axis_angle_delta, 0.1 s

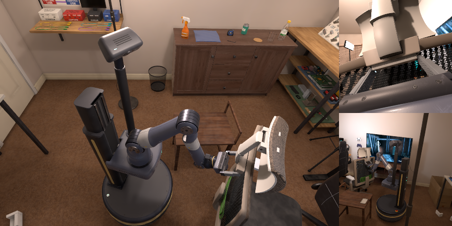R 613 -7 950, 80 -13 58, -16 -99 0, 110. Base. Camera 369 -525 1783, -16 65 -74, 96 27 4

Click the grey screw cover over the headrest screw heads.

position: -0.1 0.0 -0.2; rotation: 0.91 -0.41 0.00 0.3
base: 0.0 0.0 0.0
